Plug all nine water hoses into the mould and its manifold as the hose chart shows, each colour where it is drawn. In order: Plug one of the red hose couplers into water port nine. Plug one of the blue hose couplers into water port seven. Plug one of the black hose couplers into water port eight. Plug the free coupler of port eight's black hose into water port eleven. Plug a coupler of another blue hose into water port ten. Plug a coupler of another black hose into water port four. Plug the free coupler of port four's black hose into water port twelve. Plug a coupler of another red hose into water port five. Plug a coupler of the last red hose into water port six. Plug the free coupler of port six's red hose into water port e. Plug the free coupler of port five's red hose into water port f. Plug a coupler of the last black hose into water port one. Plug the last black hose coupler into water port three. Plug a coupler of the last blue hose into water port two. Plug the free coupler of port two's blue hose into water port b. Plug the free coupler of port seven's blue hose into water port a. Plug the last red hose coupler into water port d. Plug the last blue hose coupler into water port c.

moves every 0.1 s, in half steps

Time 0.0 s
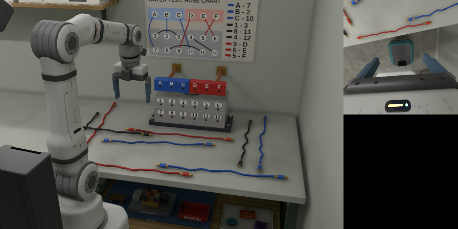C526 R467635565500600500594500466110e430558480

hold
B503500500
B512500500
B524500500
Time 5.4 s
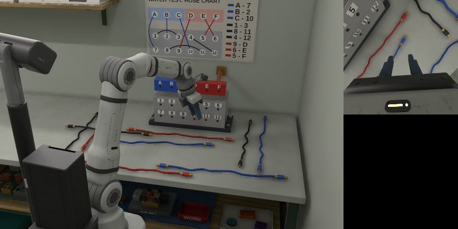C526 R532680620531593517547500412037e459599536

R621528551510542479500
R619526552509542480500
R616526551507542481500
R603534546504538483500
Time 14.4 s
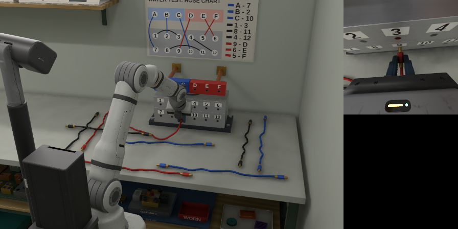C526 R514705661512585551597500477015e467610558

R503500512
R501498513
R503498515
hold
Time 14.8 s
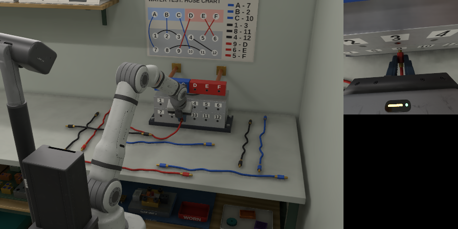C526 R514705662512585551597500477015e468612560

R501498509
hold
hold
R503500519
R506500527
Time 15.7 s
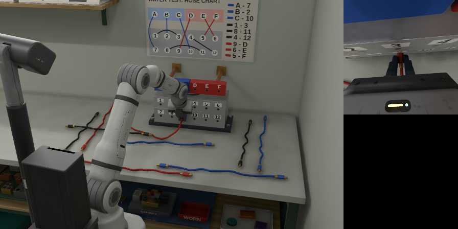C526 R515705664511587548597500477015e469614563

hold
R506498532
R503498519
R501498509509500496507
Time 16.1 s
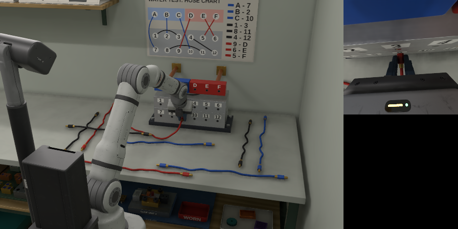C526 R515705664512587549597500477015e468613562

R500498500
R500498496
hold
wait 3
R498498497500500500520
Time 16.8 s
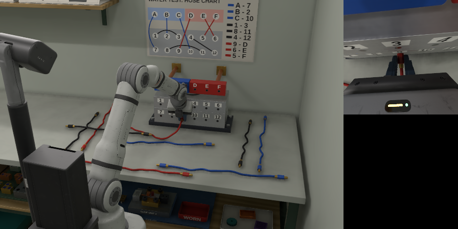C526 R515705664512585551597500477016e468612561

R499498498
R500498500
R501494497
R502480484500504500500
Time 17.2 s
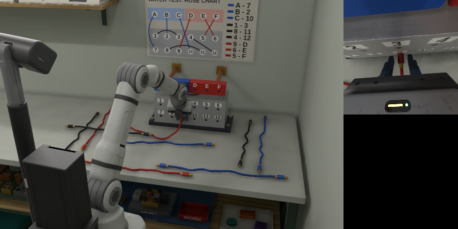C526 R515705664513585551597500477036e468612561

R505464471500512500500
R516456459500524500500
R529462456500536500500
R538476456500544500500
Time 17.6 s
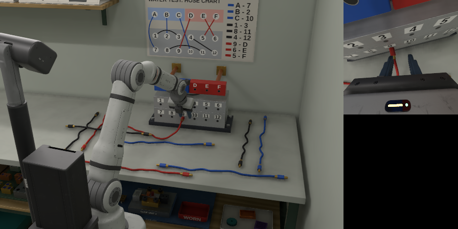C526 R519696655523585548590500457036e465607554

R543486456500548500500
R546496454500550500500
R549502450500550500500
R549510447499552498500
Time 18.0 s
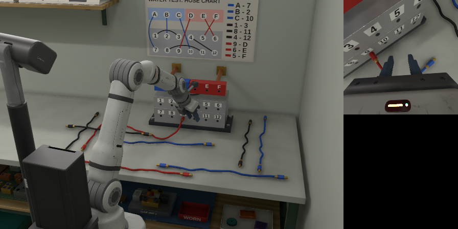C526 R529696645538585537569500428036e464605550

R550516444499556498500
R545520448500558500500
R539524449500560500500
R534526452500560500500
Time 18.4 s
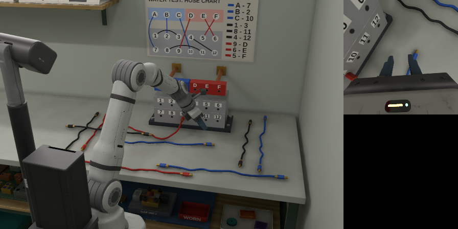C526 R538701633550585517532500405036e466607552

R530526457500560500500
R526534462500554500500
R518542469500546500500
R511542481500530500500
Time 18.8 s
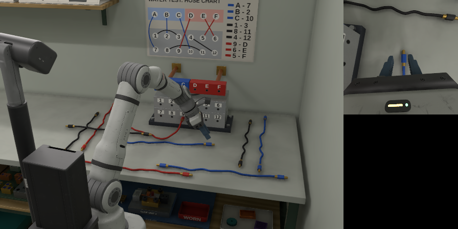C526 R543709626553585498495500400036e469611557

R506536491499514498500
R501520497
hold
hold
R500500500
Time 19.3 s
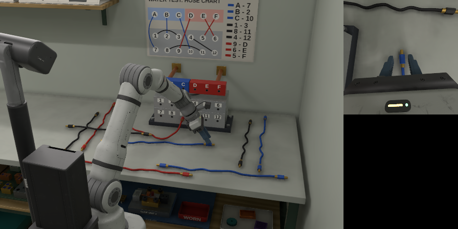C526 R543712625553585495492500400036e471613560

R500502500500500500497
R499508498
R498516497
R500522496
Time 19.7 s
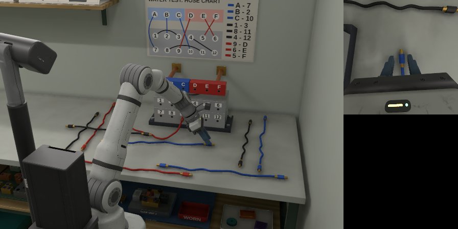C526 R543714625553585495492500400033e471613561

R501522497501502502496
R501516497
R499512498500500500500
hold
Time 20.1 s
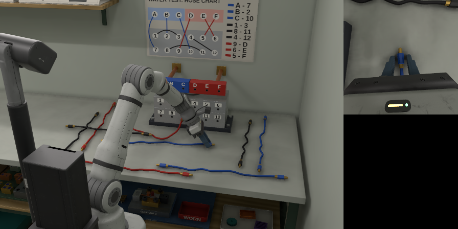C526 R543718624553585495491500400029e472614562

R499504498500500500471
hold
hold
hold
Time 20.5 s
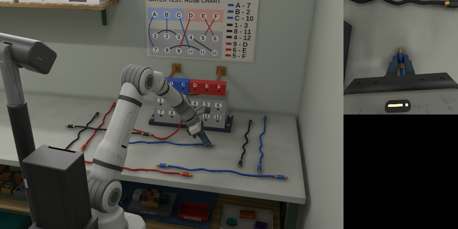C526 R543718624553585495491500400015e472614561

hold
hold
R496484493498498501500
R490460480498494501500
R480436458500486500500
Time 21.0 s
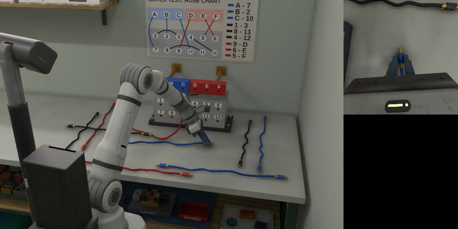C526 R542714622553585496493499400015e470612558

R469426437500480500500
R462424422500476500500
R459424417500472500500
R455426415500468500500
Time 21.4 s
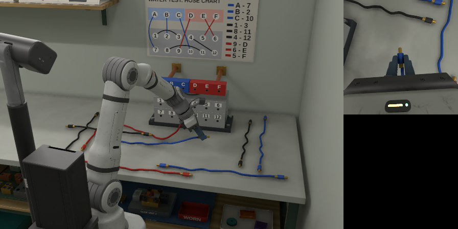C526 R534698607553585506511500401015e459599537

R454430413499468503500
R455432415499466503500
R455436419498464501500
R457440430500462500500
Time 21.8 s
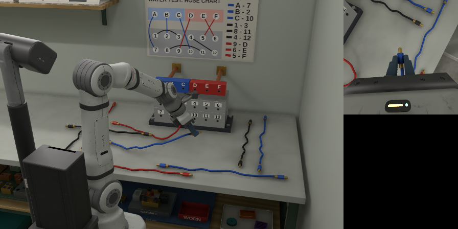C526 R525685591550585518533500406015e442594511

R462448444500462500500
R465454456498464501500
R467458467498462501500
R467462478498458501500
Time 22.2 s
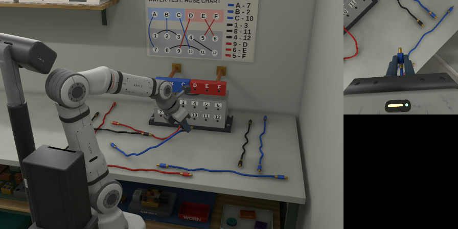C526 R516672578542585533561500421015e427596496

R469468492500454500500
R467478512500450500500
R462488534500446500500
R459506566500448500500
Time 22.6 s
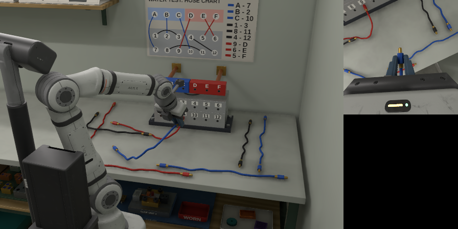C526 R508667580528585545585500448015e423597494

R457526592500454500500
R459540607500464500500
R461546610500476500500
R466548610501486502500
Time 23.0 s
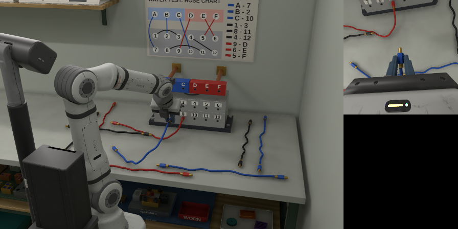C526 R500675602515585550596499472015e436594503

R468552609501490502500
R468554609
R469554610502496499500
R470554609502498499500
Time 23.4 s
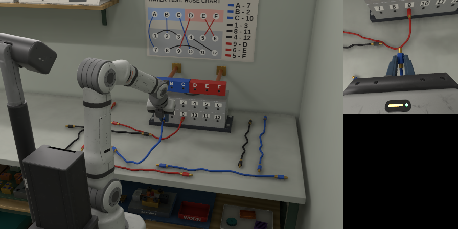C526 R494685623512585551597500477015e447595521

R472554608
R473554610
R475554609
R480550598
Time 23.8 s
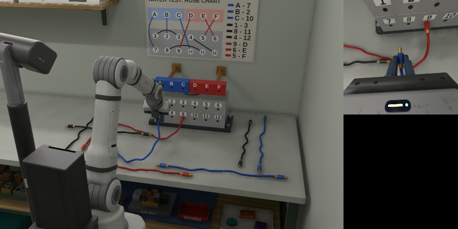C526 R488698649512585551598500478015e453601543

R486544585500502500500
R493532564
R498520542
R502508518
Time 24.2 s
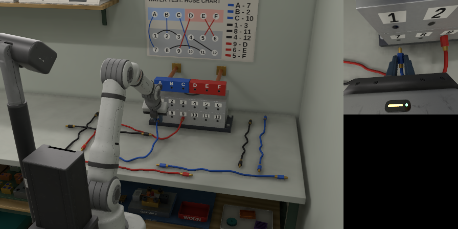C526 R486705663512585551597500477015e455607557

R500502504
hold
hold
hold
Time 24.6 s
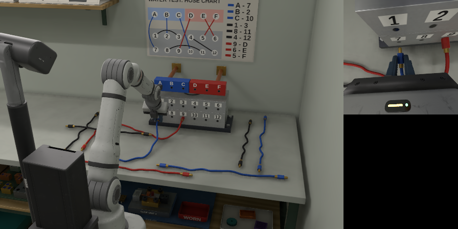C526 R486706664512585551597500477015e455607557

hold
hold
hold
hold
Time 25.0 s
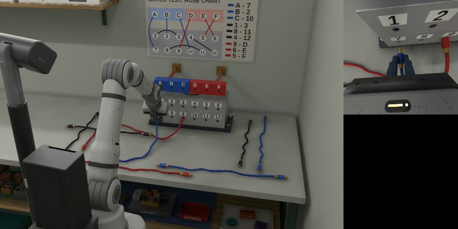C526 R486706664512585551597500477015e455607557

hold
hold
R501496509
R501494516
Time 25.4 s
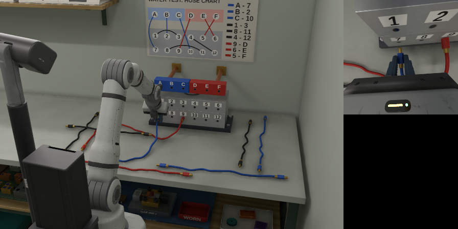C526 R486706665512585551597500477015e455607558

R502496518
R503498515
R503498512
R502500511
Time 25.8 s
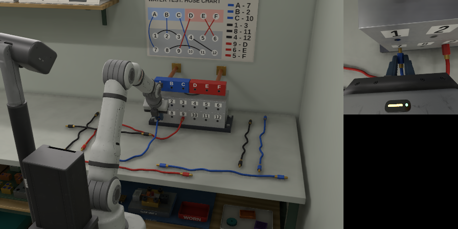C526 R487705668512585551597500477015e456609560

R502500511
R504500514502500499500
R504500514
hold
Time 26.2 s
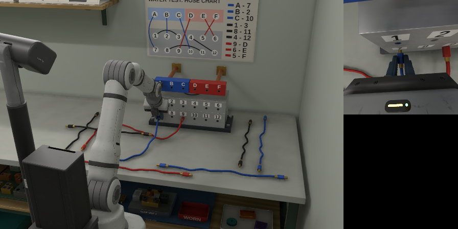C526 R487705669512585551597500477015e456610561

hold
hold
R504500517
R507500526
R507500533
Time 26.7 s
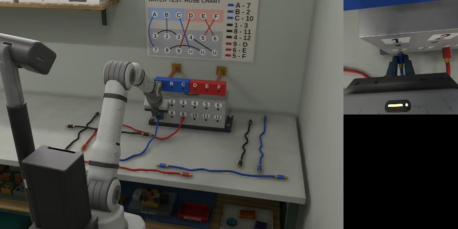C526 R487705670512586550597500477015e456610563

R509500540
R510500541
R508500535
hold
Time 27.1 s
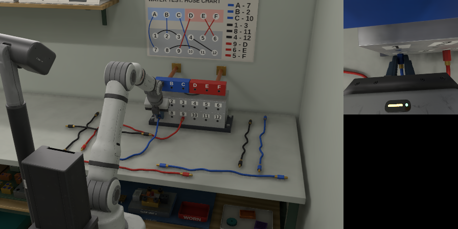C526 R487705671512587548597500477015e457612564

R508498531
R504498517
R500500504509500499507
R501498497
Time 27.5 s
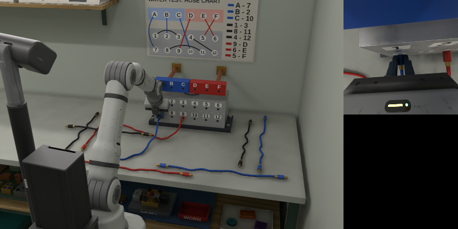C526 R487705672512586550597500477015e457611563

R499498491
hold
hold
hold
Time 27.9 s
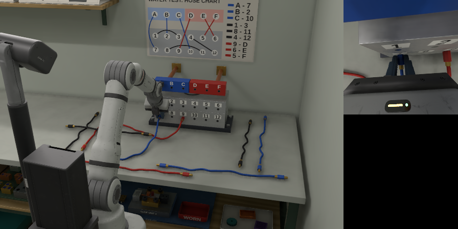C526 R487705672512585552597500477016e457610563

hold
R498500494499500498520
hold
R500498496
R500496493498500501500
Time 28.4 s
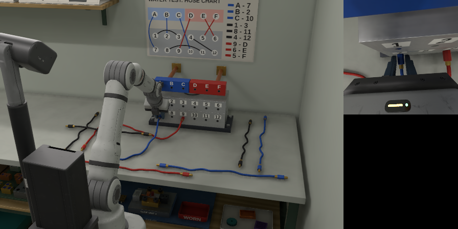C526 R487705671513585552597500477021e456610562

R502480484500504500500
R508462469500510500500
R523452454500524500500
R542458447500540500500
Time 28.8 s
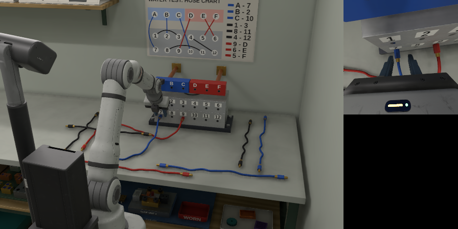C526 R490698665517585550595500468036e455606556

R556468447500550500500
R561478447499554498500
R565486446499558498500
R568492447500560500500
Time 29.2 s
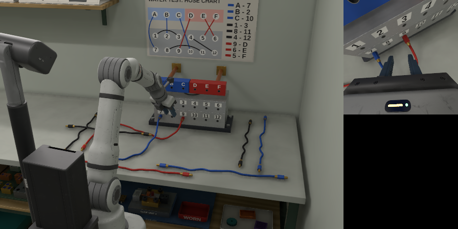C526 R500693655533585542579500438036e454603550

R570494446500562500500
R568496447500564500500
R565500446500564500500
R564502445500562500500
